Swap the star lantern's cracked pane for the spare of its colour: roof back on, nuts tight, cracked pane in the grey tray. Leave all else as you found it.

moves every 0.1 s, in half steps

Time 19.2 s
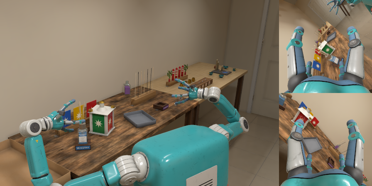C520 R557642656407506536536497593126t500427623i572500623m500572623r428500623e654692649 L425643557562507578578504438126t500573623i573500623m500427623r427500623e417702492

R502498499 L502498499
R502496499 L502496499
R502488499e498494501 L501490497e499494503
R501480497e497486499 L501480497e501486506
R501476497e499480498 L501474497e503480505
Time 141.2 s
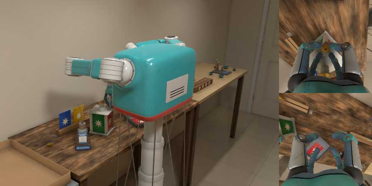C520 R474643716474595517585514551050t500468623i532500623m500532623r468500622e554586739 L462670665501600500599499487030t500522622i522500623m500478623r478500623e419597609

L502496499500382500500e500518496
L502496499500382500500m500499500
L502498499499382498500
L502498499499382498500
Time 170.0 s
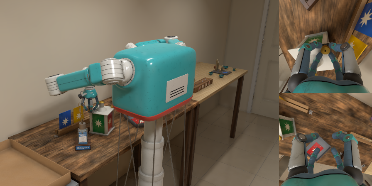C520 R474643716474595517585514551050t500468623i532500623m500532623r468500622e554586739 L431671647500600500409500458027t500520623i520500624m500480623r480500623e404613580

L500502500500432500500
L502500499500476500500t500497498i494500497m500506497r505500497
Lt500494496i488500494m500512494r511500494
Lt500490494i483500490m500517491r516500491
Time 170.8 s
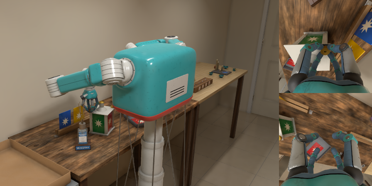C520 R474643716474595517585514551050t500468623i532500623m500532623r468500622e554586739 L431671648500600500407500464020t500516621i516500622m500483622r483500622e404613580

L499496498499618503500
L501496497501618502500
L501496497500618500500r517500491
L501496497500618500500
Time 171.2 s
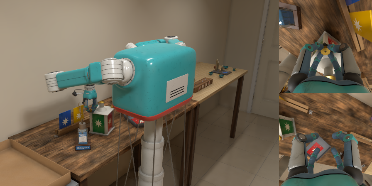C520 R474643716474595517585514551050t500468623i532500623m500532623r468500622e554586739 L431671648500600500414500550020t500516622i516500622m500483622r483500622e402608581

L501496497501618502500
L501496497501618502500
L500496496500618500500
L500496496501618502500
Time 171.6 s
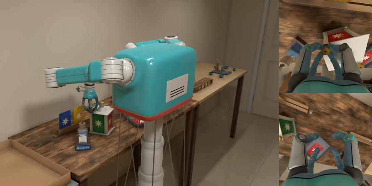C520 R474643716474595517585514551050t500468623i532500623m500532623r468500622e554586739 L431671648500600500485500599020t500516622i516500622m500483622r483500622e402604582

L500496496501618502500
L500496496499618503500
L500496496499618503500t500489494m500516492
L500496496500618500500
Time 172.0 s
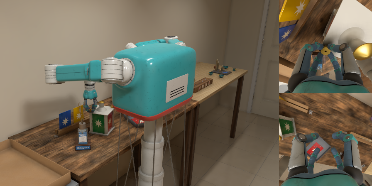C520 R474643716474595517585514551050t500468623i532500623m500532623r468500622e554586739 L431671648500600500568500573020t500517622i516500622m500484622r483500622e401600584

L498496497500618500500
L498496497501618502500
L500496496501618502500
L498496497499618503500
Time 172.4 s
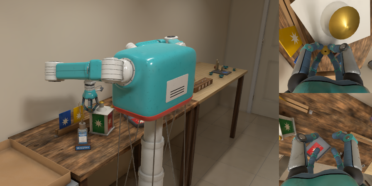C520 R475643716474595517585514551050t500468623i532500623m500532623r468500622e554586739 L431671648500600500600500493020t500516622i516500623m500483622r484500622e401597584

L498498497499618503500
L498498497501618502500
L498496497500618500500t500492496i486501493m500512494r512501494
L498496497500618500500t500497499i495500498m500504498r504500498
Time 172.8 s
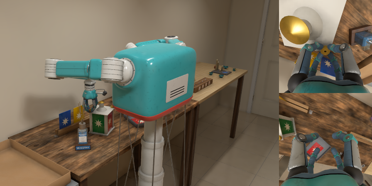C520 R475643716474595517585514551050t500468623i532500623m500532623r468500622e554586739 L431671648500600500557500418020t500516622i517500623m500483623r484500622e401594585

L499496498501602502500t500501500i501500500m500499500r499500500
L499494498501520502500t500503500i502500500m500498500r498500500
L499490498498432501500t500504500i503500500m500498500r497500500
L501488497499390498500r497500500
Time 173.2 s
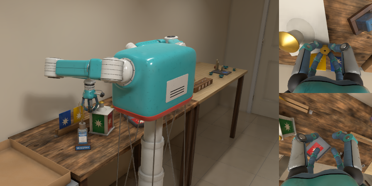C520 R474643716474595517585514551050t500468623i532500623m500532623r468500622e554586739 L431671648499600500542500409025t500519622i521500624m500480623r482500622e401593585

L502490499499382498500t500501500i500500499e499500498
L502494499499382498500
L503496501500382500500
L503498498500382500500t500501500i502500500m500498500r499500500
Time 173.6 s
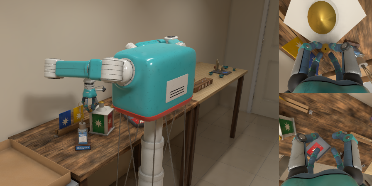C520 R474643716474595517585514551050t500468623i532500623m500532623r468500622e554586739 L431670648500600500597500476027t500520622i521500623m500480623r480500622e401594585

L503498498500382500500t500502501r498500501
L502496499500382500500m500498500
L502496499500382500500t500502501
L502498499500382500500m500499500r499500500
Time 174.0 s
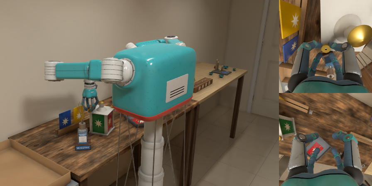C520 R474643716474595517585514551050t500468623i532500623m500532623r468500622e554586739 L431670648500600500579500561031t500522623i522500623m500478623r478500623e401597584

L502498499500382500500
L502498499502382499500
L502496499502382499500
L502496499499382498500
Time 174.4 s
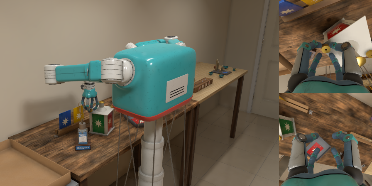C520 R474643716474595517585514551050t500468623i532500623m500532623r468500622e554586739 L431670648500600500513500599032t500523623i522500623m500478623r478500623e401601583

L502498499499382498500
L502498499500382500500
L502496499500382500500
L502498499499382498500
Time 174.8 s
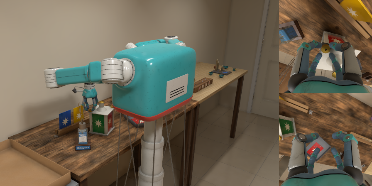C520 R474643716474595517585514551050t500468623i532500623m500532623r468500622e554586739 L431669648500600500423500564032t500523623i522500623m500477623r477500623e402605582

L500498500500382500500
L502500499500382500500
L502502499500384500500t500496500i497500500m500504500r504500500
L502506499499382498500t500495500i496500500
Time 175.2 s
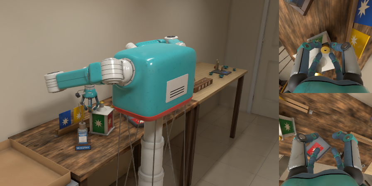C520 R474643716474595517585514551050t500468623i532500623m500532623r468500622e554586739 L431670648500600500402500480031t500522623i522500623m500478623r478500623e403610581

L502506499499390498500t500495500m500505500r504500500
L502502499500432500500t500495500i496500500m500505500r505500500
Lt500497500i496500500
L500498500501496502500t500496498i494500497m500507497r506500497
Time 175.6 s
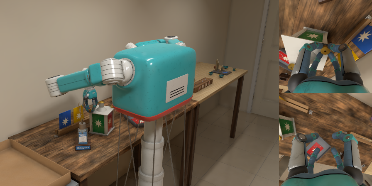C520 R474643716474595517585514551050t500468623i532500623m500532623r468500622e554586739 L431671648500600500426500433022t500517624i518500623m500482624r482500623e404614580

Lt500491495i487500494m500514493r513500493
Lt500487493i483500490m500519489r517500490
L501496497500508500500t500492495i488500494m500513493r511500494
L501496497500550500500t500492496
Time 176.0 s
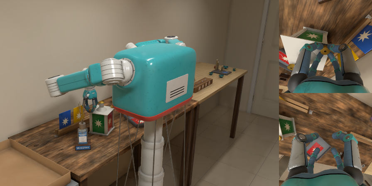C520 R474643716474595517585514551050t500468623i532500623m500532623r468500622e554586739 L431671648500600500425500434020t500516622i517500622m500483623r484500622e404614580

L501496497500594500500i489500495
L501496497500614500500r511500495
L501496497501618502500m500514493r512500494
L501496497501618502500t500490495i487500493m500515492r514500493
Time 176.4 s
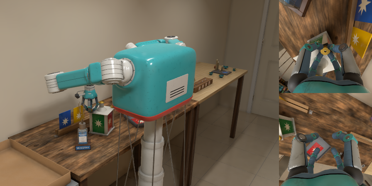C520 R474643716474595517585514551050t500468623i532500623m500532623r468500622e554586739 L431671648500600500400500508020t500516622i517500622m500483623r483500622e403609581

L501496497501618502500t500489494i485500492m500517491r516500492e494472506
L501496497498618501500t500488494i484500492m500518490r517500491
L501496497498618501500
L501496497501618502500i485500492
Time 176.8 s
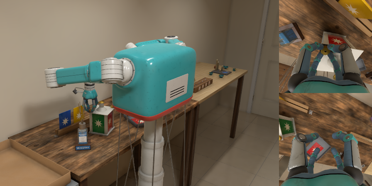C520 R474643716474595517585514551050t500468623i532500623m500532623r468500622e554586739 L431671648500600499444500583020t500516622i516500622m500483622r483500622e402604583

L500496496501618502500
L500496496500618500500
L501496497500618500500
L501496497501618502500
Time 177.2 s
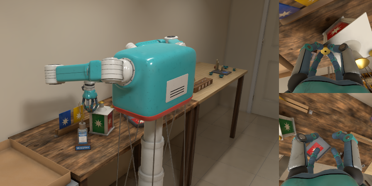C520 R474643716474595517585514551050t500468623i532500623m500532623r468500622e554586739 L431672648500600500530500596020t500516622i516500622m500483622r483500622e401600583

L500496496501618502500
L498496497501618502500
L499496498500618500500
L499496498500618500500
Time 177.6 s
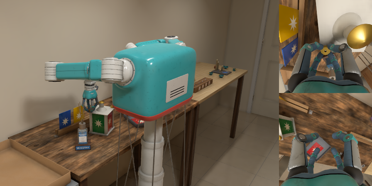C520 R474643716474595517585514551050t500468623i532500623m500532623r468500622e554586739 L431672648500600500593500536020t500516623i516500622m500483622r484500622e401597584

L499496498501618502500
L499496498501618502500m500516492
L499496498501618502500
L499496498501618502500
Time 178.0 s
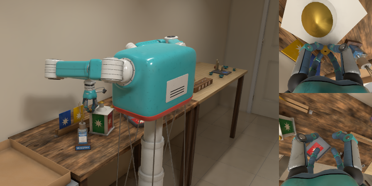C520 R474643716474595517585514551050t500468623i532500623m500532623r468500622e554586739 L431672648500600500587500450020t500516623i517500622m500483622r484500622e401595585

L499496498501618502500t500491495i488500494m500513494r512500494
L499496498501618502500t500497498i496500498m500505498r504500498
L499496498501602502500t500501500i501500500m500499500r499500500
L499494498500520500500t500502500i502500500m500498500r498500500
